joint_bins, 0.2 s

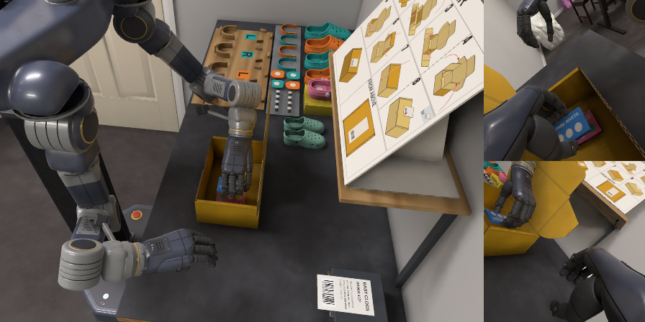R joints 91 4 -25 121 72 -107 -64, 339 -321 903, 42 17 -89, 74 50 45, 41, tips 15 19 124, 21 75 125, 4 75 126, -12 75 122, -27 77 109. L joints 16 39 -59 99 59 -83 -31, 375 -69 852, -1 -4 -100, 0 100 -4, 40, tips 15 -18 124, 20 -73 125, 4 -73 125, -13 -70 121, -27 -70 109. Torso joints 531. Base. Camera 467 -688 1618, -7 68 -73, 99 12 2

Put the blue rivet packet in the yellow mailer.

128 128 128 128 128 128 128 108 128 128 128 128 128 128 128 128 128 128 128 128 128 128 128 125 120 123 118 120 139 119 67 128 129 128 128 128 128 128 128 128 128 128 128 128 128 128 128 128 128 128
